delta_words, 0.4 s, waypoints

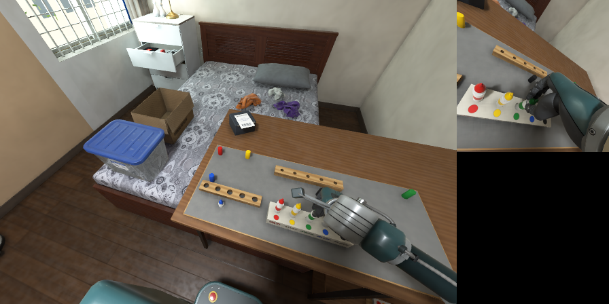R 282 540 225, 0 100 1, 53 -1 85, 8, tips 16 33 124, 23 54 125, 6 58 124, -10 43 56, -22 42 51. Base. Camera 1446, 0 75 66, 100 0 0

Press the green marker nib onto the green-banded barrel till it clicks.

R left 1 down 5 open 3t500499500i500501500m500501500r500500500l500500500 B500500500
